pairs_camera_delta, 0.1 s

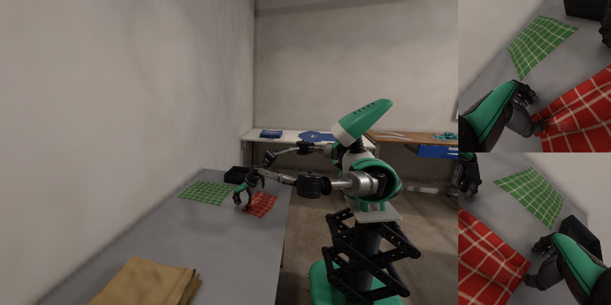R 187 220 1470, 16 96 23, -93 7 37, 51, tips 15 14 124, 21 79 126, 4 80 126, -12 80 122, -28 82 109. L 87 280 1283, 14 97 22, 88 -2 -47, 43, tips 15 -18 124, 21 -76 126, 4 -76 125, -13 -76 122, -28 -78 110. Base. Camera 681, -1 -96 -29

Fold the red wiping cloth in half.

R: position x=+0 y=+1 z=+0 grip=+1 thumb thumb_x=+0 thumb_y=+0 thumb_z=+0 index index_x=+0 index_y=+0 index_z=+0 middle middle_x=+0 middle_y=+0 middle_z=+0 ring ring_x=+0 ring_y=+0 ring_z=+0 little little_x=+0 little_y=+0 little_z=+0 | L: position x=+1 y=+1 z=+0 grip=+1 thumb thumb_x=+0 thumb_y=+0 thumb_z=+0 index index_x=+0 index_y=+0 index_z=+0 middle middle_x=+0 middle_y=+0 middle_z=+0 ring ring_x=+0 ring_y=+0 ring_z=+0 little little_x=+0 little_y=+1 little_z=+0 | base forward=+0 left=+0 turn_left=+0.0
